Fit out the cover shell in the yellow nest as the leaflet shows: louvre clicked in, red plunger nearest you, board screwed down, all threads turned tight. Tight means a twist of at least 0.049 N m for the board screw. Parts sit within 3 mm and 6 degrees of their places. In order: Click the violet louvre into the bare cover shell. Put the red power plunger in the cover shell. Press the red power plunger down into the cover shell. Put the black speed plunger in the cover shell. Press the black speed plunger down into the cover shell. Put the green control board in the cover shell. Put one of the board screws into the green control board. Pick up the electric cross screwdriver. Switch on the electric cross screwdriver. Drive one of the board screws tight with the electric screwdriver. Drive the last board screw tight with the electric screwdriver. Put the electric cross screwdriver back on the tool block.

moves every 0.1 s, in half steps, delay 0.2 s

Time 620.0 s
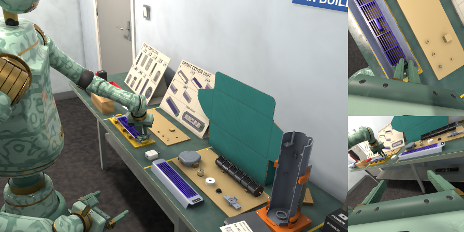C527 R453687461547525585583520448110e369634397 L467692592509590542598500481016e401633606

L532488500499534503500
L537494499500536500500
L537498499499538498500
L538498498497538499500
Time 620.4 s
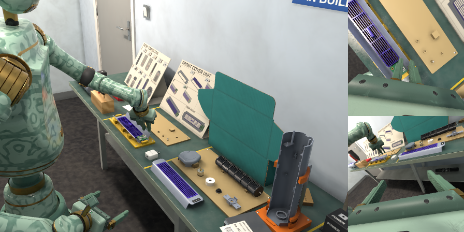C527 R453687461547525585583520448110e369634397 L473689592515590540593501463016e403630607

L536498498498538501500
L536498498500538500500
L536500498500538500500
L536498498500538500500
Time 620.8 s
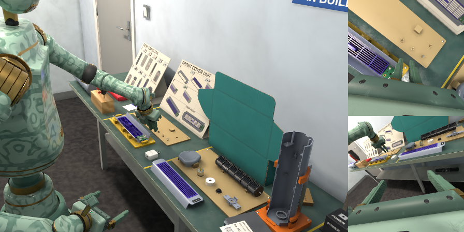C527 R453687461547525585583520448110e369634397 L481689592525591533579501438016e406627609

L535498496497538499500
L536498498497536499500
L536500498500536500500
L535504496500538500500
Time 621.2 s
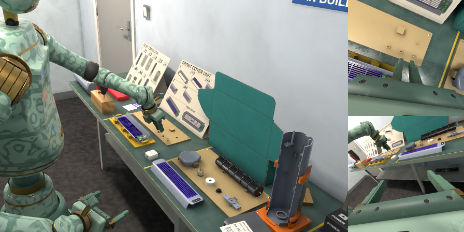C527 R453687461547525585583520448110e369634397 L489689591533591524558500419016e408624609

L530514496498534501500
L524524497498526501500
L512530497499516498500
L503530498
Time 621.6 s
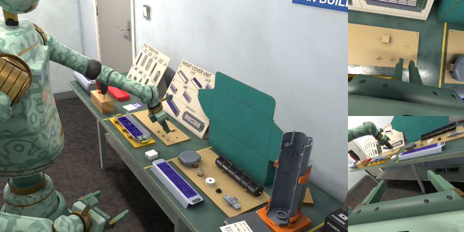C527 R453687461547525585583520448110e369634397 L496692590537592515536501407016e411623607

L497520499
L498506501
hold
hold
